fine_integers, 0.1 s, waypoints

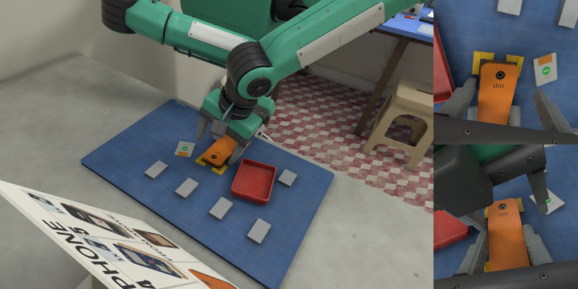R 471 276 29, 81 4 -59, 4 -100 0, 47. L 506 268 32, 2 -26 -97, 4 -97 26, 80. Camera 895 525 468, -61 -40 -68, -59 80 6
47060,27553,2934,-27748,-585,-14189,4741,50571,26843,3244,28824,677,175,8015

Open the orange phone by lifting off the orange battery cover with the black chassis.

47167,26934,2936,-27685,-709,-14352,3748,50585,26478,2816,28804,572,56,8000
